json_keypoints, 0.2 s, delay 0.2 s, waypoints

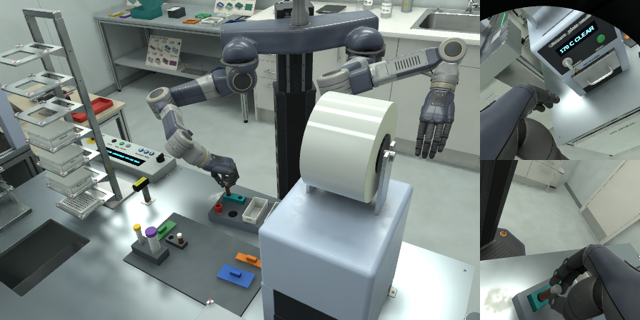R 316 -290 105, -7 5 -100, -18 98 6, 6, tips 15 35 124, 24 57 126, 6 54 125, -10 43 56, -22 42 51. L 462 269 305, 0 0 -100, -87 50 0, 96, tips 15 12 123, 21 -106 124, 4 -106 125, -13 -107 122, -28 -104 102. Base. Camera 1340 -207 898, -82 -2 -57, 3 100 -8
{"right": {"points": [324.3, -296.4, 224.4, 318.5, -302.7, 104.0, 314.0, -277.3, 105.6], "thumb": [14.9, 34.7, 124.0], "index": [23.6, 57.3, 125.7], "middle": [5.9, 54.0, 124.8], "ring": [-10.0, 43.0, 56.0], "little": [-21.7, 41.8, 51.0]}, "left": {"points": [462.4, 269.2, 424.8, 411.8, 298.2, 304.9, 512.3, 240.3, 304.6], "thumb": [15.1, 12.0, 123.1], "index": [21.1, -105.7, 124.2], "middle": [4.0, -106.2, 125.3], "ring": [-12.5, -106.9, 121.5], "little": [-28.1, -104.4, 102.2]}, "base": [0.0, 0.0, 0.000]}

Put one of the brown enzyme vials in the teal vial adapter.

{"right": {"points": [318.4, -294.2, 221.8, 316.4, -298.3, 101.5, 312.9, -278.6, 102.5], "thumb": [15.9, 44.7, 120.9], "index": [22.5, 49.2, 122.7], "middle": [5.9, 50.9, 123.8], "ring": [-10.2, 43.2, 55.8], "little": [-21.1, 41.0, 51.7]}, "left": {"points": [462.4, 269.2, 424.7, 411.7, 298.1, 304.9, 512.4, 240.6, 304.6]}, "base": [0.0, 0.1, 0.000]}
